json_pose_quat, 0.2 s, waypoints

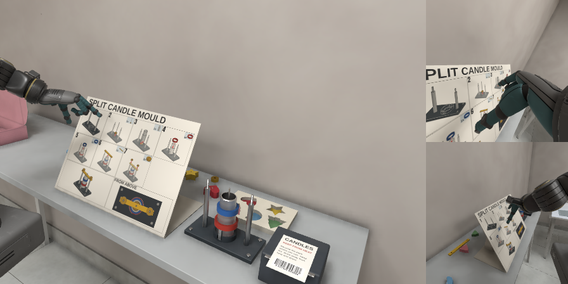R 400 -55 1042, 49 -23 -84, 7 -95 31, 60, tips 13 -11 103, 13 88 104, 5 37 63. Base. Camera -306 -596 1313, 91 22 -36, 26 -96 7
{"arm": {"position": [0.400, -0.055, 1.042], "rotation": [0.142, 0.956, 0.076, 0.247], "gripper": 0.060, "thumb": [0.013, -0.011, 0.103], "index": [0.013, 0.088, 0.104], "middle": [0.005, 0.037, 0.063]}, "base": [0.000, 0.000, 0.000]}

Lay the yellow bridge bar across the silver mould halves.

{"arm": {"position": [0.400, -0.054, 1.042], "gripper": 0.061, "index": [0.013, 0.089, 0.104], "middle": [0.006, 0.037, 0.063]}, "base": [0.015, 0.054, 0.000]}
